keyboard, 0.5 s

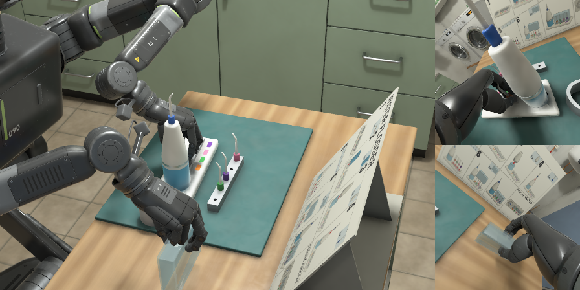R -99 846 861, 0 100 0, 96 0 -28, 28, tips 16 24 124, 23 67 126, 6 67 125, -10 43 56, -22 42 51. L -107 894 1170, 13 99 -10, -99 13 -5, 3, tips 16 -38 123, 24 -55 125, 4 -56 124, -10 -43 56, -22 -41 51. Base. Camera 954, -2 60 80, 100 4 0

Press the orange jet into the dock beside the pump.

R> x15 thumb -1 0 -1 L> f11 x3
